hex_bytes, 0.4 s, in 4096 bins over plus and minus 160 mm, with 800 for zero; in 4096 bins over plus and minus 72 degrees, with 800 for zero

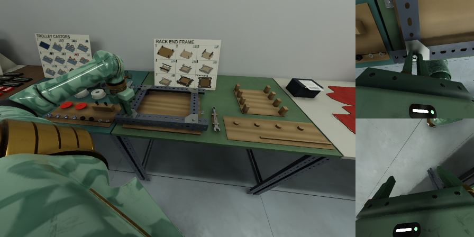R 486 238 -226, 1 100 0, -74 1 67, 110. L -229 367 401, 0 100 1, 89 1 -46, 12. Base. Head 42 46. Camera 446, 0 72 70, 100 0 0

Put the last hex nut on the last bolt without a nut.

8008008008008008000007FA808802803802BD2EBC800800800800800
